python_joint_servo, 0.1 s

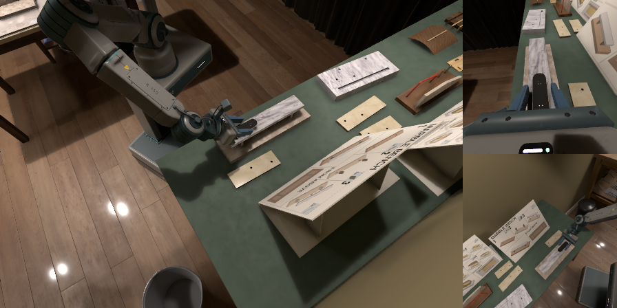R joints -108 -49 -127 109 -156 -45 -113, 539 -99 91, 32 74 -59, 92 -40 0, 45. Torso joints 497. Base. Camera 801 -519 789, -30 39 -87, 83 56 -3
arm.servo_j([-1.891, -0.849, -2.217, 1.903, -2.731, -0.785, -1.967])
arm.gripper.move(0.045)
torso.move(0.497)
base.move(0.000, 0.000, 0.000)

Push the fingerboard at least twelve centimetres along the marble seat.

arm.servo_j([-1.938, -0.764, -2.239, 1.907, -2.754, -0.778, -1.900])
